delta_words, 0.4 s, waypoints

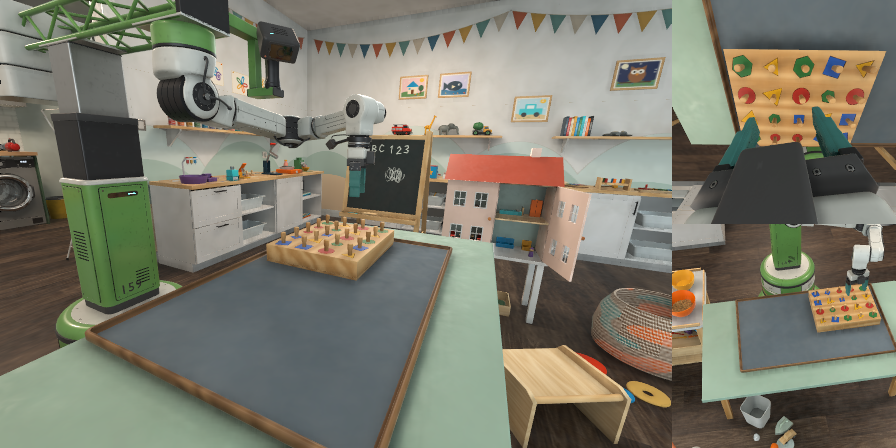R 66 117 884, 1 100 1, -25 1 -97, 77. Base. Camera 1050, 1 24 97, 100 -3 0

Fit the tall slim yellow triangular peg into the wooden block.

R left 49 up 43 away 1 cw 7 open 17 B500500500
